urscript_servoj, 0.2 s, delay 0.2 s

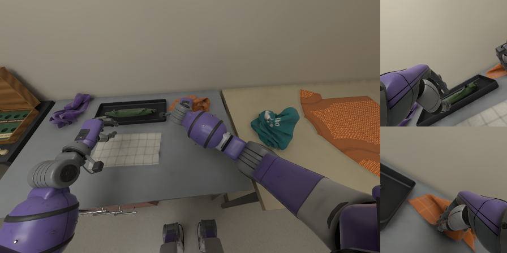R joints 58 6 -54 75 -16 -70 69, 607 -17 820, 26 -5 -97, 94 -21 26, 0, tips 15 40 126, 23 49 125, 7 52 128, -10 40 61. L joints 0 21 15 128 34 -36 -1, 450 273 922, 57 -14 -81, -82 0 -57, 16, tips 15 -31 124, 24 -62 125, 6 -63 125, -10 -40 66. Torso joints 464. Base. Head -5 55. Camera 143 -6 1341, 57 -5 -82, -9 -100 0
servoj([1.0126, 0.1112, -0.9353, 1.3091, -0.2710, -1.2139, 1.1990]) # right
rq_move(255) # right
set_thumb([0.015, 0.040, 0.126]) # right
set_index([0.023, 0.049, 0.125]) # right
set_middle([0.007, 0.052, 0.128]) # right
set_ring([-0.010, 0.040, 0.061]) # right
servoj([0.0039, 0.3707, 0.2580, 2.2280, 0.5976, -0.6304, -0.0174]) # left
rq_move(212) # left
set_thumb([0.015, -0.031, 0.124]) # left
set_index([0.024, -0.062, 0.125]) # left
set_middle([0.006, -0.063, 0.125]) # left
set_ring([-0.010, -0.040, 0.066]) # left
set_torso([0.464])
set_base([0.000, 0.000, 0.0000])
set_head([-0.0859, 0.9583])

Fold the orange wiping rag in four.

servoj([1.0108, 0.1098, -0.9358, 1.3003, -0.2734, -1.2073, 1.2021]) # right
rq_move(254) # right
set_thumb([0.019, 0.075, 0.110]) # right
set_index([0.019, 0.033, 0.118]) # right
set_middle([0.004, 0.033, 0.117]) # right
set_ring([-0.010, 0.042, 0.056]) # right
set_thumb([0.015, -0.031, 0.125]) # left
set_base([0.000, 0.000, -0.0001])
